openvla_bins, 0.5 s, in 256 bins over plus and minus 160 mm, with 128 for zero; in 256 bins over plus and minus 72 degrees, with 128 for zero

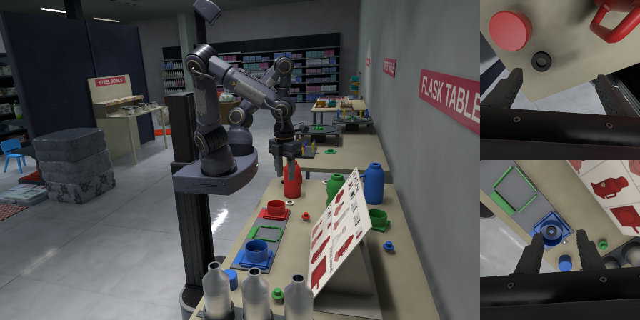R 154 51 1071, 7 95 30, 61 20 -77, 41. L 237 39 1748, 5 95 30, -73 24 -64, 92. Base. Camera 690, -6 -95 -30

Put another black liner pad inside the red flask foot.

128 128 128 128 128 128 95 135 158 161 128 124 126 213 128 128 128
